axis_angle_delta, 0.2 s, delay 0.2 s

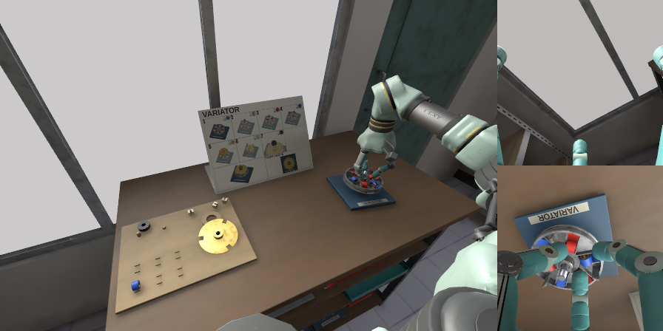R 379 -630 138, -4 -9 -100, 89 44 -7, 28, tips 0 -22 146, 19 11 146, -19 11 146. L 397 390 413, 98 -20 -7, -21 -98 -5, 142, tips 0 82 147, 71 -41 147, -71 -41 147. Base. Head -30 36. Camera 99 -44 548, 70 -40 -59, -50 -87 0

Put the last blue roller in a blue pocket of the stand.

right position: 1.1 11.4 0.1; rotation: -0.24 -0.38 0.89 26.7; gripper: 2.9; thumb: 0.0 0.0 0.0; index: 0.1 0.0 0.0; middle: 0.0 0.1 0.1
left position: 0.1 0.1 0.0; rotation: -0.79 -0.61 0.05 0.1
base: 0.0 0.0 0.0
head: 0.1 0.0
